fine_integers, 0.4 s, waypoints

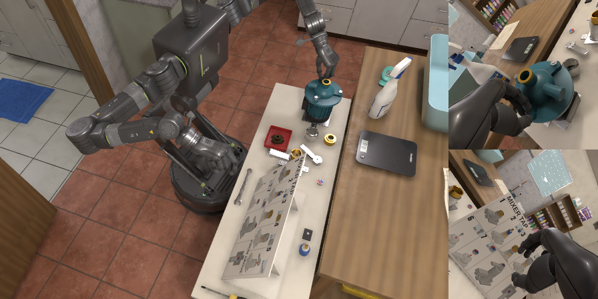R 385 -391 1072, 43 -20 -88, 86 41 32, 35, tips 15 22 125, 24 72 126, 6 72 125, -10 40 66, -21 39 60. L 461 273 974, 1 0 -100, -94 33 0, 5, tips 16 -37 124, 25 -57 126, 7 -56 125, -10 -42 58, -22 -40 53. Base. Camera 708 -831 1976, -33 46 -82, 85 53 -4
38540,-39098,107240,14874,22014,1042,3535,1501,2165,12457,2364,7210,12575,625,7190,12505,-979,4012,6620,-2112,3869,5973,46088,27269,97402,-18080,25605,14,454,1561,-3654,12416,2463,-5660,12555,662,-5557,12506,-984,-4227,5830,-2168,-4049,5343,0,0,0

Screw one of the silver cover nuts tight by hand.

38529,-39121,107243,14878,22018,1045,3559,1518,2115,12455,2362,7215,12573,622,7118,12499,-983,4018,6616,-2084,3863,5979,46065,27249,97522,-20860,23509,62,776,1550,-3526,12431,2463,-5860,12588,662,-5660,12507,-1006,-4152,5863,-2129,-4033,5406,-6,2,1
